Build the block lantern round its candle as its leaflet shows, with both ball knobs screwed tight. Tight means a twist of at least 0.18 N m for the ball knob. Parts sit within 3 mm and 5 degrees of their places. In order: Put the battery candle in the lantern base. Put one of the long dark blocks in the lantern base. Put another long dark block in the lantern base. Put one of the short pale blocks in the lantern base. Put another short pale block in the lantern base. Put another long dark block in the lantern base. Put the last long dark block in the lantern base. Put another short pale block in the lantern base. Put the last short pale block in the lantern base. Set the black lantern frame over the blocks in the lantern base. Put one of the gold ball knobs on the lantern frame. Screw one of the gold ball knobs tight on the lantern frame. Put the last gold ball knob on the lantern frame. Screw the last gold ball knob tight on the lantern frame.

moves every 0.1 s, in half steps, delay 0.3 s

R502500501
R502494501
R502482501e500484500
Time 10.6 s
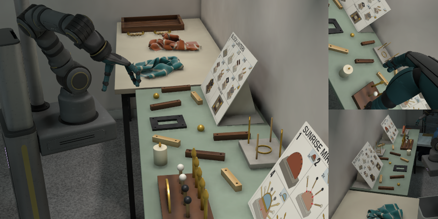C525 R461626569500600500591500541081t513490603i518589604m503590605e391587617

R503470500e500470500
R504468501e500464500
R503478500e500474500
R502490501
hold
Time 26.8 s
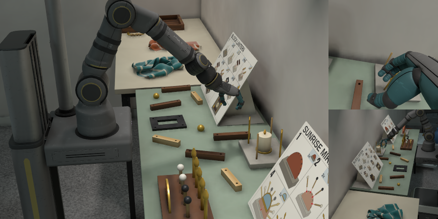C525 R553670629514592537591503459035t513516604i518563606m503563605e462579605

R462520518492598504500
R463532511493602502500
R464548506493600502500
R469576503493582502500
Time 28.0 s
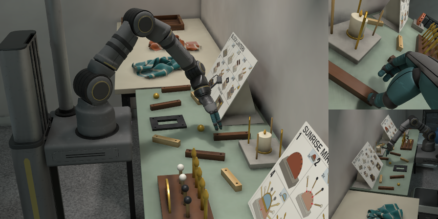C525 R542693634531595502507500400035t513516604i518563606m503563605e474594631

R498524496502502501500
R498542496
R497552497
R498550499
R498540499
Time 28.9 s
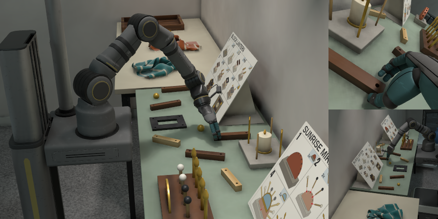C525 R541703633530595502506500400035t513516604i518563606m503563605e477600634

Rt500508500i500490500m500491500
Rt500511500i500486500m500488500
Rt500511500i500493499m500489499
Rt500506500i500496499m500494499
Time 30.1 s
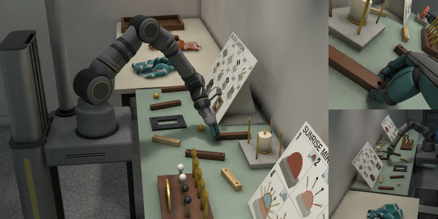C525 R541704633531595502506500400017t513523604i518552606m504553605e478601634

R500448497
R500460497
hold
R501490498
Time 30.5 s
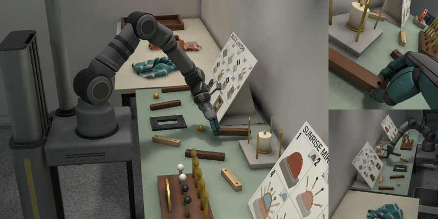C525 R541698633531595502506500400017t513523604i517552606m503552605e476597633

hold
hold
hold
R502486494500492500500
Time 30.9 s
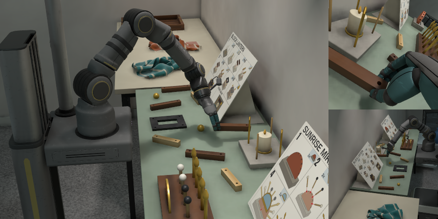C525 R541694633530595502506500400017t513523604i517552606m503552605e474595631

R506468489502480501500
R513434477502462504500
R521406465504444508500
R532378451507428511500
R541366440510418513500
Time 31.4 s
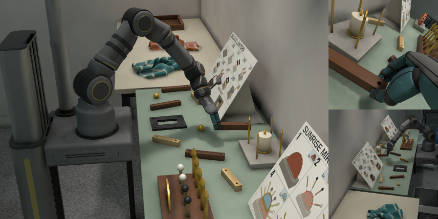C525 R541693633530595503509500400017t513523604i517552606m503552605e473593630

R550366432516420515500
R558374429519426518500
R574392419526436522500
R592410410534442528500e562528421
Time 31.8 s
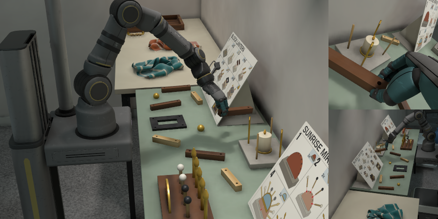C525 R546674626520596517547506412017t513523604i517552606m503552605e463581617

R607444404533442522500t501520493
R618482400526436509500
R620524401513430487500
R617558407501428467500
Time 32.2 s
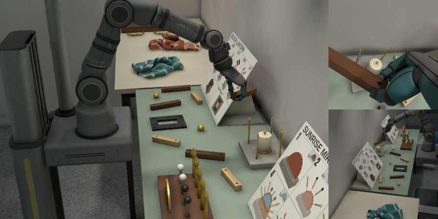C525 R557654614498594534575524438017t513523604i517552606m503552605e463580604

R606574418498432455500
R590580431501440449500
R570568446503454456500
R546552463502468466500
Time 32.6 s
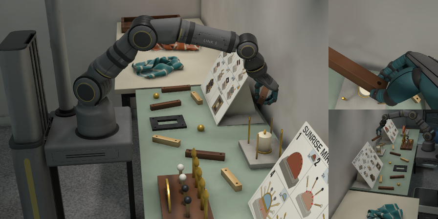C525 R577654597484590539593528474017t513523604i517552606m503552605e481595589

R526532480502480478500
R511518493
hold
hold
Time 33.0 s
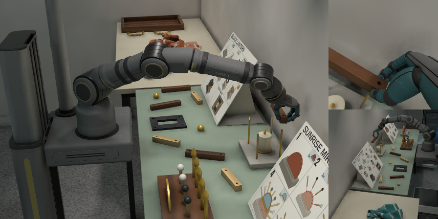C525 R590666587497593537600502504017t513523604i517552606m503553605e489612578

hold
hold
hold
hold
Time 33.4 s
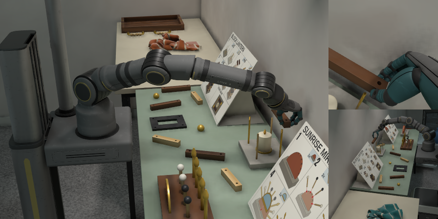C525 R592668586499593537600497508017t513523604i517552606m503553605e490615576

R500500503
hold
hold
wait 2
R496502505496500499500
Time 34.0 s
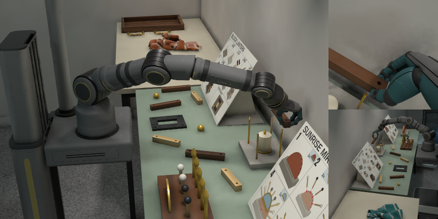C525 R592668586499593537600497508017t513523604i517552606m503553605e490615576

R493506512490500500500
R488512518484500497500
R486514520483502499500
R490516512486502499500
R495514506
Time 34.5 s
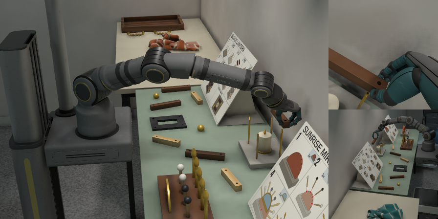C525 R591669587500594534600497509017t513523604i517552606m503553605e489613576

R497512500500500500500
R498510499504500501500
R500510497507500501500
R500508497507500501500
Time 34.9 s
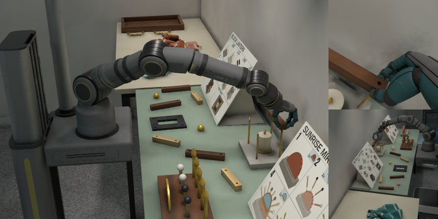C525 R590671589501596527600497508017t513523604i517552606m503553605e488609578

R500506497
hold
R500500500
Rt500520493
